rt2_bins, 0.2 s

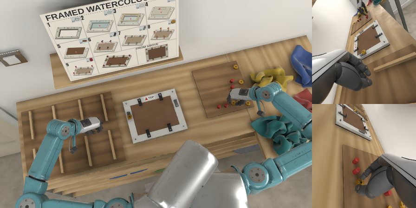R 463 -363 852, 0 0 -100, 62 78 0, 6, tips 15 31 124, 16 62 125, 7 43 69. L 473 291 908, 0 0 -100, -36 93 0, 5, tips 15 -37 125, 24 -57 125, 6 -57 126. Base. Camera 65 119 2159, 35 -9 -93, -25 -97 0

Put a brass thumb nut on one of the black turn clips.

0 133 144 143 128 128 128 255 128 128 128 128 128 128 128 128 127 128 128 128 128 128 128 241 128 128 128 128 128 128 128 128 128 128 128 128
